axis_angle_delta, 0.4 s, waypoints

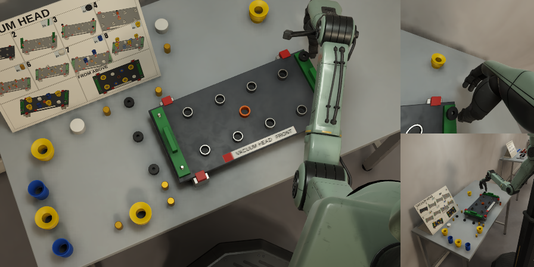R 691 191 939, -1 0 -100, 96 27 -1, 59, tips 10 5 149, 31 82 150, 8 83 150, -13 48 80. Base. Camera -94 165 2245, 30 13 -94, 41 -91 1

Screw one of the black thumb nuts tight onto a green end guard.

position: -5.1 -0.5 0.4; rotation: -0.16 -0.40 0.90 0.1; gripper: 3.5; thumb: 1.0 2.4 0.0; middle: 0.0 0.0 0.0; ring: 0.0 0.0 0.0
